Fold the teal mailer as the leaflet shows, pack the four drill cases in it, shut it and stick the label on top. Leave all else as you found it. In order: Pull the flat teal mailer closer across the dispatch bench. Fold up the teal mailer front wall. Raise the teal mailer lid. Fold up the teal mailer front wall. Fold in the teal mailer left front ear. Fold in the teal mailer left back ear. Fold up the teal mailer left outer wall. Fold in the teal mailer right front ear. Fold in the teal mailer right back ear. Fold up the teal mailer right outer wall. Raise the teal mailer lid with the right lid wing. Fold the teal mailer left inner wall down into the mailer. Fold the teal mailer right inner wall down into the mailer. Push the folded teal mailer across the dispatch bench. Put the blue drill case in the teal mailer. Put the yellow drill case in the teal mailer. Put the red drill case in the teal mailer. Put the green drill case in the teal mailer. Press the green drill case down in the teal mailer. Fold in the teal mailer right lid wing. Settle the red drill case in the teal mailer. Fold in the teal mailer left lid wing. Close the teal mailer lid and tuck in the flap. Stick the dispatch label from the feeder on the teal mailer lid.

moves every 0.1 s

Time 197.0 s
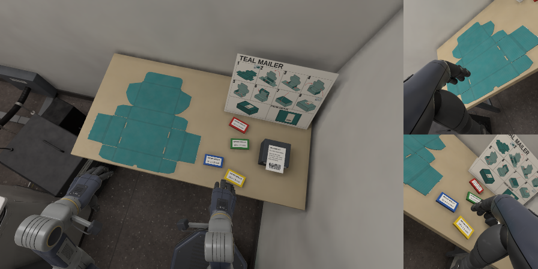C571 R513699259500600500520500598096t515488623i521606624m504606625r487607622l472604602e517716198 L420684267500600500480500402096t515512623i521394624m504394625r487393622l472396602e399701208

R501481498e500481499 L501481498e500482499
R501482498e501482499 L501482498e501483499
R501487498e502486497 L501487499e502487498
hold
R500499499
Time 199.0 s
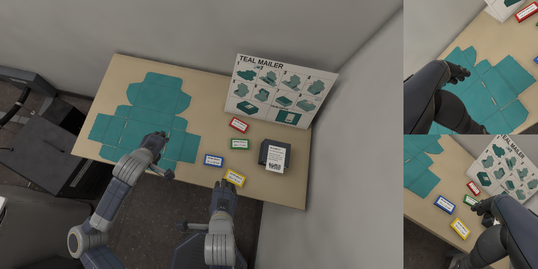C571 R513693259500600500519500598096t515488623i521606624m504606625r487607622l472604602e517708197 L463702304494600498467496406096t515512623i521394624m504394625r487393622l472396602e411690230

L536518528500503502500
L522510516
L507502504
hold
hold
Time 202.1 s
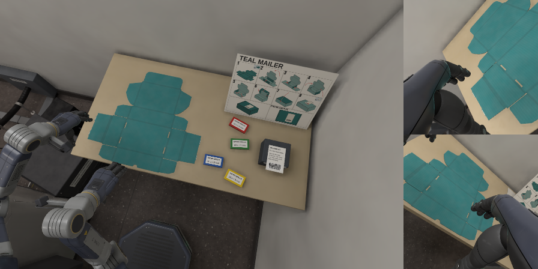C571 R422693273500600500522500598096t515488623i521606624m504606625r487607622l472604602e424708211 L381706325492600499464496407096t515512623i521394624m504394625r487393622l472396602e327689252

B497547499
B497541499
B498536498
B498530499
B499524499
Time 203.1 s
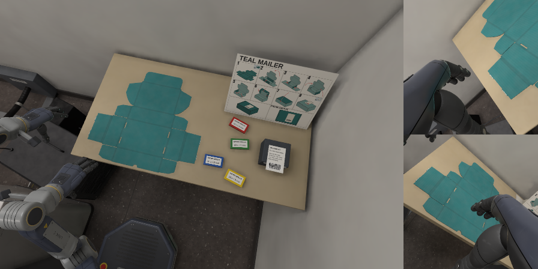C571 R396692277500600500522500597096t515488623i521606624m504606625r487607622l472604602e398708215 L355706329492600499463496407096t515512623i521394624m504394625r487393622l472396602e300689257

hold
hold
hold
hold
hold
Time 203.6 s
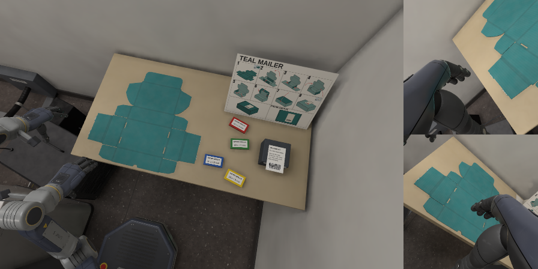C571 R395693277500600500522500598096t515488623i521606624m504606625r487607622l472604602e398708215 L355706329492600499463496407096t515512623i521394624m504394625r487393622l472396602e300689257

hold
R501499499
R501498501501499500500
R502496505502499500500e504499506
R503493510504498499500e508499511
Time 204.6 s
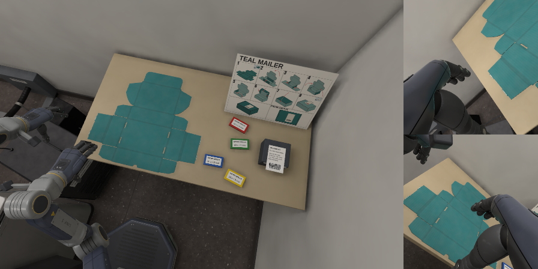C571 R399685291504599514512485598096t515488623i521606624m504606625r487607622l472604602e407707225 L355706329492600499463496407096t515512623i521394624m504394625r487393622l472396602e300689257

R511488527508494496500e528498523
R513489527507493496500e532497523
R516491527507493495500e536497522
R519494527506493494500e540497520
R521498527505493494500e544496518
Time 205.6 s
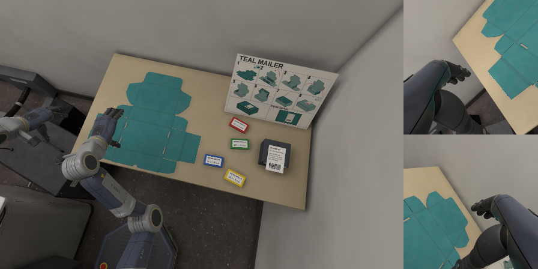C571 R425688321520594526485476596096t515488623i521606624m504606625r487607622l472604602e453702243 L355706329492600499463496407096t515512623i521394624m504394625r487393622l472396602e300689257

R544528512495498497500e551496493
R547531508493499499500e548496489
R548532504492500500500e546494486
R549532500492501501500e543494484
R549532496492503503500e539495481
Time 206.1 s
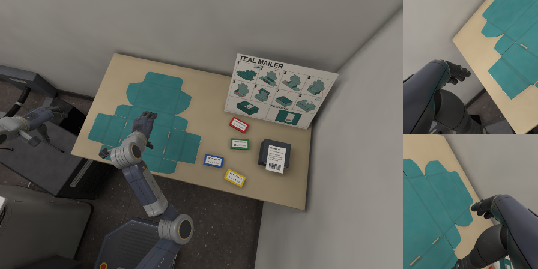C571 R451707324521597513484491598096t515488623i521606624m504606625r487607622l472604602e479699236 L355706329492600499463496407096t515512623i521394624m504394625r487393622l472396602e300690257

R548531492493504503500e535495480
R546530489493504503500e531495480
R542527488493504504500e527496480
R537524487494504504500e522496482
R532521487495504504500e518496484
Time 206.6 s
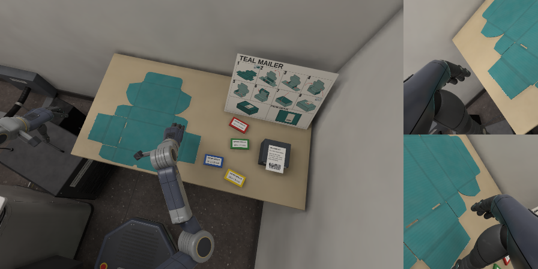C571 R474722318515599499492503600096t515488623i521606624m504606625r487607622l472604602e496697225 L355706329492600499463496407096t515512623i521394624m504394625r487393622l472396602e300690257

R527517488496504503500e515496486
R521513489497504503500e511497490
R514509492498503502500e507498493
R508504495499501501500e503498497
R503501497
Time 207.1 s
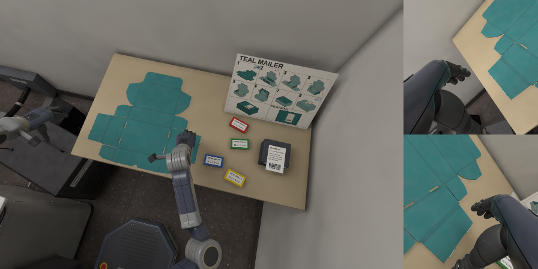C571 R483728314511599494497507600096t515488623i521606624m504606625r487607622l472604602e502696219 L355705329492600499463496407096t515512623i521394624m504394625r487393622l472396602e300689257

hold
hold
R500499499
hold
hold
R500498498
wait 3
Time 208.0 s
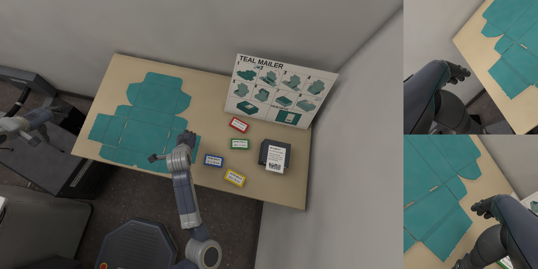C571 R483728313511599494497507600096t515488623i521606624m504606625r487607622l472604602e502696218 L355706329492600499463496407096t515512623i521394624m504394625r487393622l472396602e300689257

R502507507 L509514509500501501500
R504514515500501500500 L518529520500502501500
R504517519 L522535525500503501500
R505517519 L522534524500503501500
R504515517 L522534522500503501500
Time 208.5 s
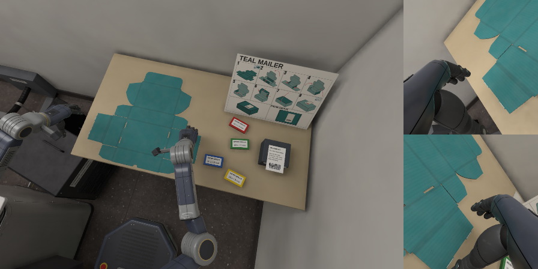C571 R485735321510599493498507600096t515488623i521606624m504606625r487607622l472604602e498696223 L364720339491600498460494409096t515512623i521394624m504394625r487393622l472396602e309693261

R503514514 L521533522501503502500
R503513513 L520532522501503502500e525501512
R503513513500500500500 L520532522501503501500e526499512
R503513511 L518530521501503501500
R502513509 L515528519
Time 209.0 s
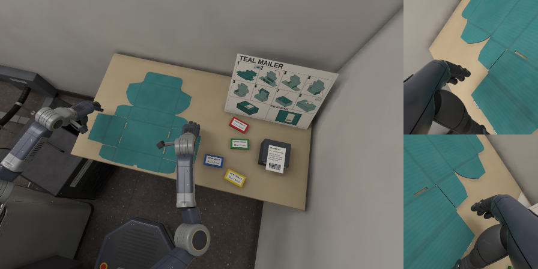C571 R487743329510599493498508600096t515488623i521606624m504606625r487607622l472604602e492695229 L375738352487599498455492411096t515512623i521394624m504394625r487393622l472396602e323694267

R502513508 L510525516501501500500
R502511506 L506522513
R501506503 L503513507
R499501500
L500499499
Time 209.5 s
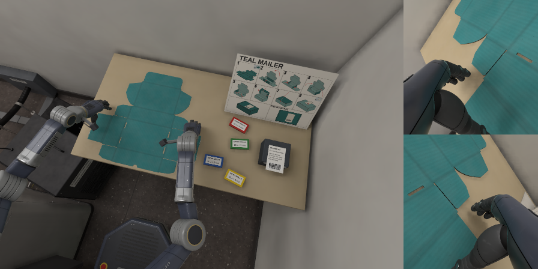C571 R488748333510599493498507600096t515488623i521606624m504606625r487607622l472604602e489695232 L378748358487599498454493412096t515512623i521394624m504394625r487393622l472396602e331694269

hold
R500501498 L500500499
R500508498 L500507499
R499514498 L499514499
R498513498 L499514498
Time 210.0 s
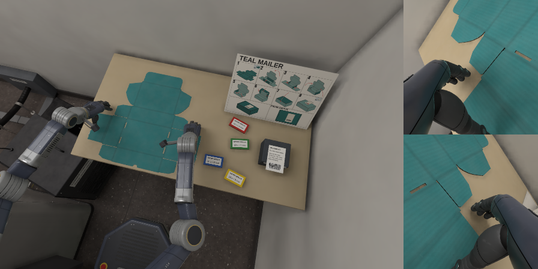C571 R488752332510599493498507600096t515488623i521606624m504606625r487607622l472604602e488697232 L378751358487599499454493412096t515512623i521394624m504394625r487393622l472396602e332696269

R498510497 L500509498
R497505496 L501504496
R495503495 L502502494
R492502494 L505501492
R490502491e504501497 L506501488
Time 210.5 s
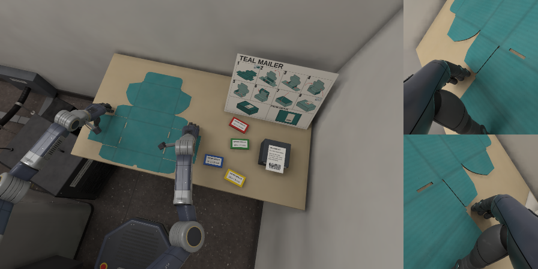C571 R485754331511599494498506600096t515488623i521606624m503608625r487607622l472604602e488699230 L380754356488599500454494411096t515512623i521394624m503393625r487393622l472396602e332698268

R491502485m502498501 L502501483
R493501478m502497501 L497501478e484507492
R494501469m502496501 L495501470499501500500m501503501
R493502462m501496501 L494501462m501503501
R492502458m500496501 L492501458
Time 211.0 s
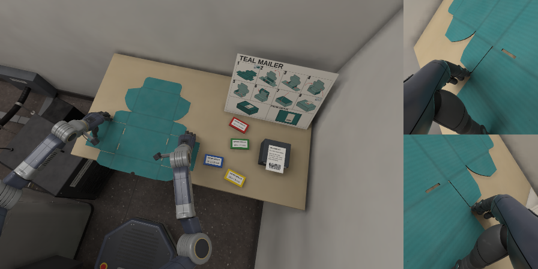C571 R482754319511599495498506600096t515488623i520606624m505608625r487607622l472604602e495705219 L379754343488599500453495412096t515512623i520394624m504392625r487393622l472396602e321704261

R492502457498500500500m500496501 L492501458m501503501
R493502459m500496501e508514472 L493501460e482513480
R493502463i501499500e506511475 L494501464e484510482
R494502471e502509481 L495501471i501501500m500502500
R496502479e500506487 L496501479
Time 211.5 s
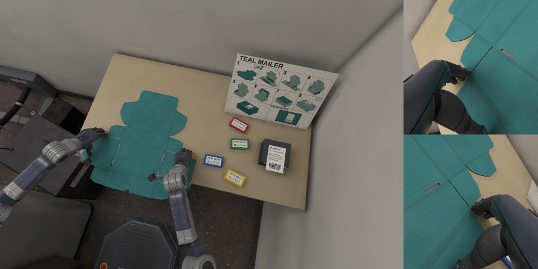C571 R478754299511599495498505600096t515488623i521605624m504606625r487607622l472604602e498713203 L375754324488599500453495412096t515512623i521394624m505394626r487393622l472396602e311712249

R498502488e500502494 L498501489
R499501495 L499501496i501502501
R502498499 L498498501i501503501m500499500
R504492501 L497491503
R505477501 L496476503i500502501
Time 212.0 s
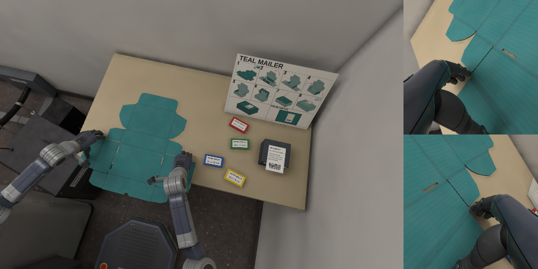C571 R478752297511599493498507600096t515488623i522605624m505604626r487607622l472604602e499713201 L374752322488599499453494412096t515512623i522396624m505395625r487393622l472396602e310712248

R504465500m499502499 L496465502i499499500
R502474499 L497475500
hold
Rm500501500 L500499500
hold
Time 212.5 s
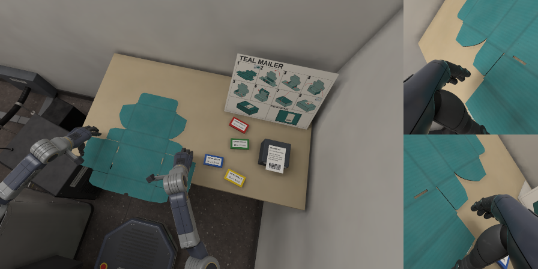C571 R480743297511599493498507600096t515488623i522605624m504606625r487607622l472604602e501710204 L373743323488599499453493412096t515512623i521395624m505394625r487393622l472396602e309709251

hold
R500499499
L499499498
L498499498
L498500499
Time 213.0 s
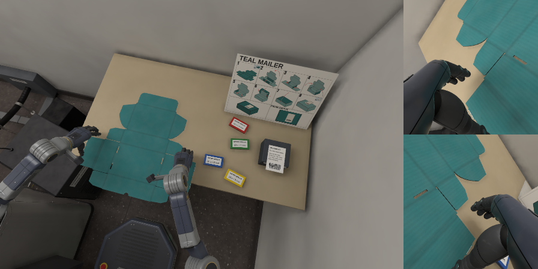C571 R480743297511599493498507600096t515488623i522605624m504606625r487607622l472604602e501709204 L373743323488599499453493412096t515512623i521395624m505394625r487393622l472396602e309709251

hold
hold
hold
R488499496502499501500t500502501i499496502m500499500r500496500l500498501 L500498504496495496500t500499500r500501500
R477499494503498501500t500511503i499489503m500496501r500492500l500495503e497505499 L501497510492489491500r500502500l500501501
R473499494503498501500t500505501i500494501m500495500r500495500l500497501e497505500 L502497512491488489500t500493502i500504501m499503500
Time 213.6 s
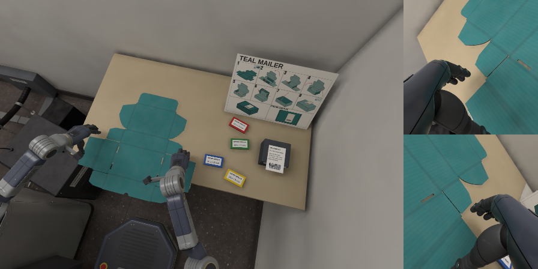C571 R475743296510599495496505600096t515491624i521601626m504605625r488602622l472602604e500711203 L373742325495600492460491409096t515511623i521395624m505394625r487394622l472396602e310708252

R473499494503498502500t500505501i500496500m500492500r500495500l500496502e495506500 L501497512491488489500t500499501i500502501m499502500r500501500
R473499493503497502500t500502499i500499499m500496499r500495500l500496502 L501497511491488489500m500501500
R473499493503497501500t500503500i500497500m500493500r500495500l500495502 L501497511491488489500t500501500m500501500r500501500l500501501
R473499493503498501500t500503500i500496500r500495500 L501497511491488489500
R473499493503498502500t500507500i500496500m500491500r500495500l500495502 L501497511491487489500i500501500m500499500r500502500
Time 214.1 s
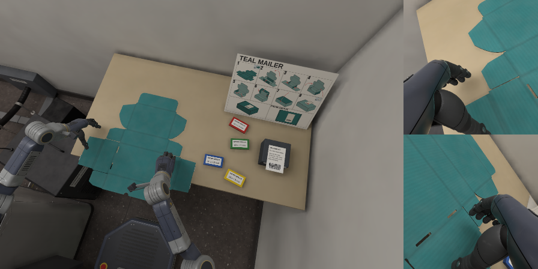C571 R460742294507600502492499600081t515498625i521594626m504595625r488594622l473591608e497715202 L375741331519595476479480404096t515509624i521397625m504397625r488396622l472398604e315706256

R473499494503497502500t500509500i500497500m500495500r500495500 L501498511492487489500t500499500m500501500e506495507
R473499494503497502500t500510500i500493500m500495500r500495500l500496500 L501498510492488489500i500501500m500499500r500502500l500501500
R473499493503497501500t500503500i500491500m500495500r500495500 L500497510491488489500t500495501i500503501m500502500
R473500493503497501500t500505500i500494500m500491500r500495500l500496500e494504503 L501498510491488489500t500498500i500502500m500503500r500502500
R474500493503498502500t500502500i500496500m500495500r500495500l500496500 L502498511491488489500t500495501i500503501m500501500r500501500
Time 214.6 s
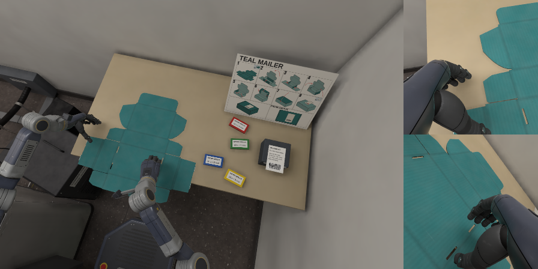C571 R446742291505600507487494599062t515508625i521584626m504586625r488587622l473586609e493719203 L376740337543584468495467406093t515506625i521399626m504397625r488398622l473403606e318704260

R474499493503498502500t500506500i500496500m500495500r500492500l500495500 L501498511491488489500t500501500i500501500m500502500r500501500l499497499
R474499494503497502500t500509500i500496500m500495500r500495500l500496500 L501498510492488490500t500501500r500501500
R473499494503497502500t500510500i500492500m500491500r500492500l500496500 L501499509492487490500t500501500m500503500r500502500l499498499
R474499493503498501500t500508500i500495500m500495500r500495500l500496500 L502499509491487489500t500494501i500501500m500501500
R473499493503497501500t500504500i500492500m500495500r500492500l500492500e492503506 L502499510491488489500t500498500m500502500r500502500l500501501
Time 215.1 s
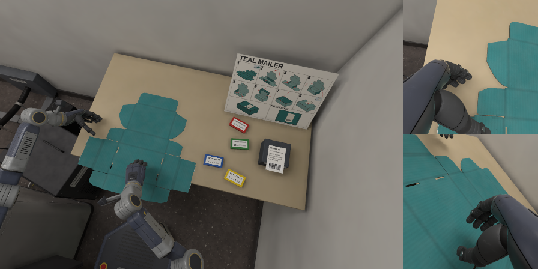C571 R429742288501599513483487598040t515520625i521576626m504574625r488575622l473578609e487722204 L378738344569565468509449415088t515504625i521402626m504401625r488401621l472401605e323703262

R473499493503497502500t500505500i500494500m500495500l500496500e493502506 L502498510491488489500t500494501i500503501m500502500r500501500
R474499494503498502500t500505500i500494500m500491500r500495500l500493500 L502499509491488489500t500501499i500501500r500501500l501500500
R474499493503497501500t500505500i500493500m500495500r500495500 L502500508491488489500t500495500i500502500l500501500
R474500493503497501500t500506500i500493500m500495500r500495500l500492500 L503499508491488490500t500502499i500499499m500501500r500502500
R475500494503498502500t500506500i500493500m500495500r500495500l500495500 L503499509492487490500t500498500i500499500m500502500
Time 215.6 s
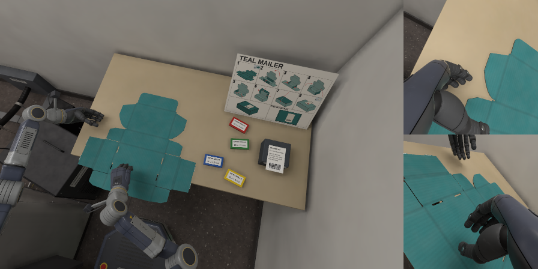C571 R414742285497598519478481596023t515527625i521565626m504566625r488566622l473568609e482724207 L380738350587543476514432428081t515499625i521404626m504403625r488403621l472403606e327701264

R476500494503498502500t500506500i500493500m500495500r500495500l500495500 L503500509492487489500t500491501i500504501m500505500r500502500l500501501
R478501494503498502500t500506500i500494500m500495500r500495500l500495500 L504501508491488489500t500499500i500501500m500501500
R480503494503498501500t499506500i500493500m500495500r500495500l500495500e493501503 L504500508491488489500t500495500i500503500m500501500r500502500
R483505494502498501500t499506500i500493500m500495500r500495500l500494500 L504500508491488489500t500505499i500496499r500501500
R487507495502498501500t500507499i500493499m500494500r500495500l500494500 L505501507491488490500t500497500i500499500m500503500r500501500l500501501
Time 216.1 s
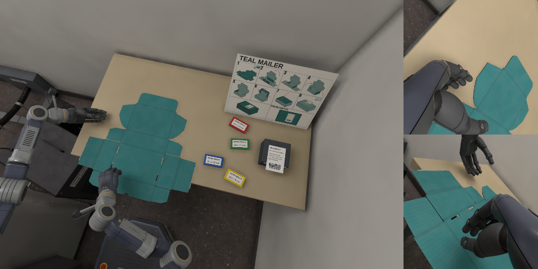C571 R402743283494597524475476594004t515537625i521555626m504557626r488559622l472559609e477726209 L382737356598520493513417445075t515495625i521406626m504406625r488405621l472404607e330701266

R492510496t500507499m500494500r500495500l500494500 L505501507491487490500t500504499i500501499m500501500
R496511496m500497499r500494500 L505501507491488489500t500498500i500501500r500502500l500501501
R498512496t501515495i499492497m500497498 L505501507491488489500t500492500i500504500m500502500
R500512497t504529486i498483493m500494496 L505501507491488489500t500501500i500503500m500501500r500502500
R501507498t507541474i498475487m501490494 L505502507491487489500t500499500i500502500m500501500
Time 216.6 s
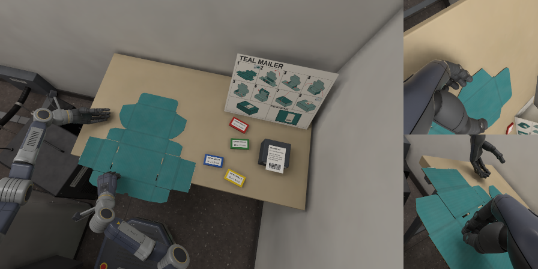C571 R399750281493597524474475593000t514546623i523551626m504552624r488551622l472553609e475729205 L385738362599500515506407463069t515492625i521408626m504408625r488407621l473407608e334702266

Rt507539473i496475486 L506501507491487490500t500505500i500501500m500501500r500502500l499500500
R501500499t507532477i495480488 L507501507491488490500l500499500
L506501506492489490500l500499500
Rm501488494 L503500503495493494500
R500499499
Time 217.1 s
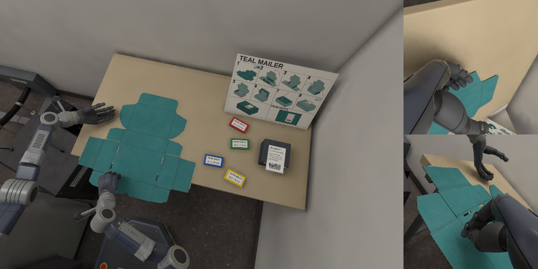C571 R399750281493597525474475593000t514553620i521547624m505553624r488551622l472553609e475729204 L387738367593487536495403478073t515497625i521409626m504409625r488409621l472408608e337704265

hold
L500499498500500500500
hold
L501499498
hold
R501500499 L501498497
L502498497
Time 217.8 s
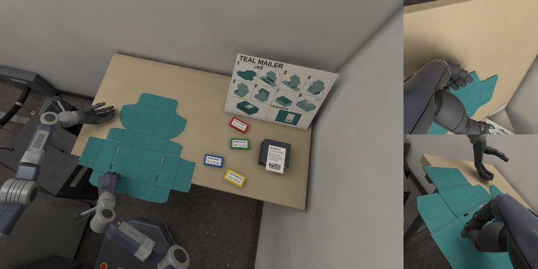C571 R399750281493597525474475593000t514553620i521546624m506554624r488551622l472553609e475729204 L387738367592487536495403478073t515497625i521409626m504409625r488409621l473408608e337704264

R501500499 L501499497
hold
hold
hold
R500506499
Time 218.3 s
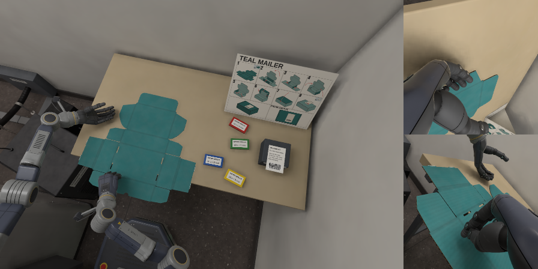C571 R400751281493597525474474593000t514553620i521546624m506554624r488551622l472553609e475729204 L388738367592487536495402478073t515497625i521409626m504409625r488409621l473408608e337705264

R500513499
R500514499
R500511499e501501498
R500510500
R500510500
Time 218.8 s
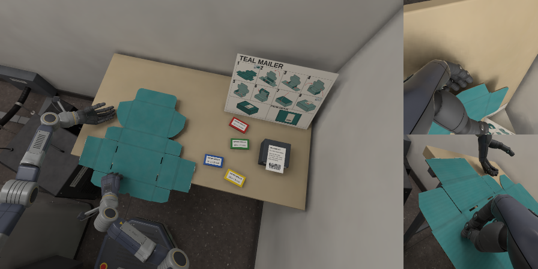C571 R399757282493597525474474593000t514553620i521546624m506553624r488551622l472553609e475730202 L388738367592487536495403478073t515497625i521409626m504409625r488409621l473408608e337705264

R500506499
hold
hold
L515498495
L529498491e505509494
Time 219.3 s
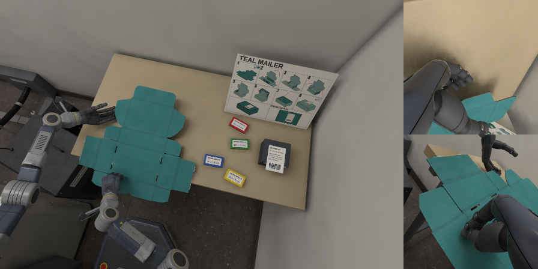C571 R399758282493597525474475593000t514553620i521546624m506554624r488551622l472553609e475731201 L392738366593487536495403478073t515497625i521409626m504409625r488409621l473408608e337706264

L533498489501501500500
R501500499 L528496490503502500500
L517490491506504500500
R501498500 L505486493508506500500
R502488503503502501500 L499490495506505499500
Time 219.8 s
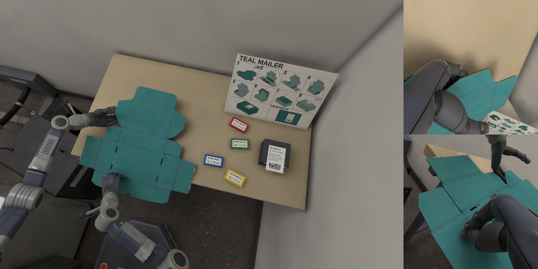C571 R400757282493597525474474593000t514553620i521546624m506554624r488551622l472553609e475730201 L402734362595484528493405470073t515497625i521409626m504409625r488409621l473408608e339710261

R504478509506504501500 L499496496504503500500
R508480519508506502500 L499498496504503500500
R512487530511508502500e498499507 L499498496504503500500
R515492536512509502500e497499508 L500498497504503500500
R515496537512509502500e494500506 L500499497504503500500
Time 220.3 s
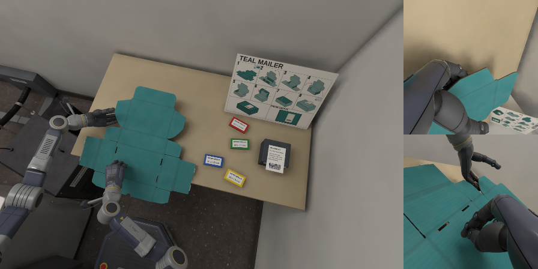C571 R406749298495590543488457589000t514553620i521546624m506554624r488551622l472553609e473730204 L401734360596482521491407464073t515497625i521409626m504409625r488409621l473408608e339710261

R512503530511508502500e493501503 L500498497504502500500
R509510521509505501500 L500498497503502500500
R505514512506502500500 L499498496503503500500i501501499
R502515505504501501500 L500496495505503501500
R501512502 L498487490510504500500
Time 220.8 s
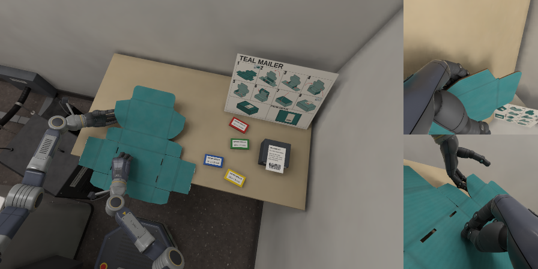C571 R409754307496584555495445583000t514553620i521546624m506554624r488551622l472553609e470732203 L401732358597481515490411456073t515497625i522409625m504409625r488409621l473408608e339710261

L496477484514505499500i500501500
R501509501499500499500 L495474480516506500500
L494475478516506500500i499500501r499501500
L493477475516505500500
L493478472517505500500e490516480
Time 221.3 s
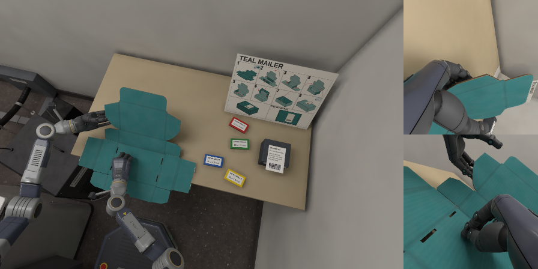C571 R409754307496583555495445583000t514553620i521546624m506554624r488551622l472553609e470732202 L398719345598479499484428432073t515497625i521409626m504409625r487408621l472406608e334720251

L493482470517505500500e491516479
L493485468516505500500
L492488466516504501500
L492491465517504502500l501502501
L492495464517504502500
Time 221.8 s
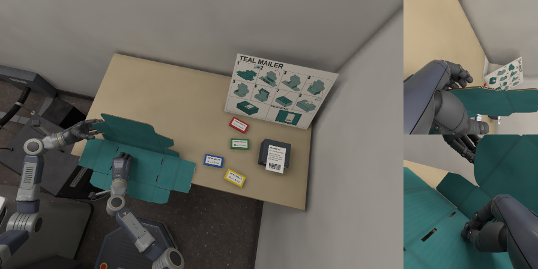C571 R409754307496583555495445583000t514553620i521546624m506554624r488551622l472553609e470732202 L393712327598485485480454414073t515497625i521409626m504409625r487409621l472406607e331729237

Rt507530479i497480489m499488495r500496500l500497500 L492498463516504501500
Rt506526483i497483491m499490495l500496500 L492502462516503501500l501503501
Rt506521487i498485493m500491496 L492506462517503502500
Rt505517491i498488494m502493497 L492510463517503502500l501504501
Rt505512494i498490496m501495498 L492513465516502502500
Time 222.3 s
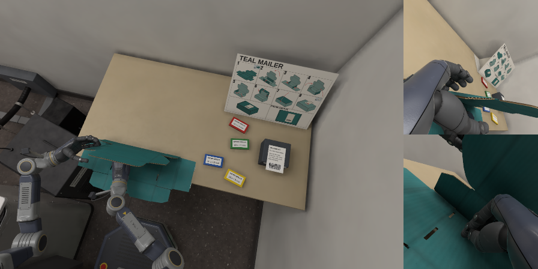C571 R409754307496583555494445583000t513552620i521547624m504553624r488547622l472549609e470732203 L388716306597494477476483404073t515497625i521409626m504409625r487409621l473408608e334737219

Rt504507497i499493497m501496499 L493515469514501502500l500503501
Rt504502499i500495498m501497499r500498499 L495514474512501502500l499501501
Rt504498501i501498499m501498499r500499499 L497509485507501501500
Ll500502501
hold
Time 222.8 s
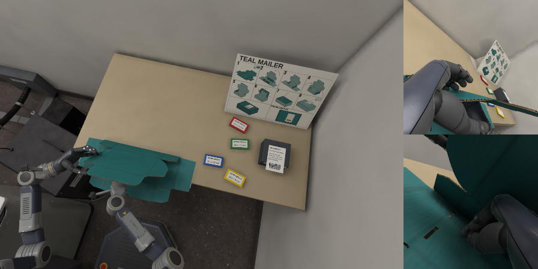C571 R409755307497583555494445583000t512550621i521547624m503553625r488547621l472549609e470732203 L386721297597500476476497403073t515497625i521409626m504409625r487409621l473408608e339739209

L501500499l499503501
L502499502
L506493520
L510488539l499502501
L512489549l499502501e482486547
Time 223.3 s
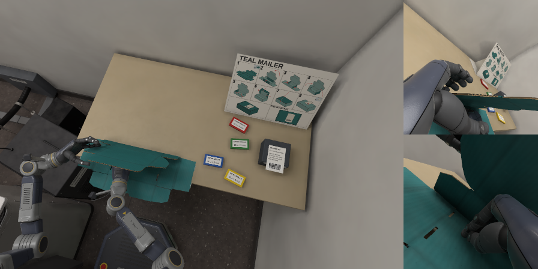C571 R409755307496583555494445583000t512550621i521547624m503553625r488547621l472549609e470732203 L389718309597500475475497403073t515497625i521409626m504409625r487409621l473410609e335737218

Rm501499500 L513492551l499500500
L513498550l499499499
Rr500501500 L512505549l499498499
L509512548
L503517545l500495498
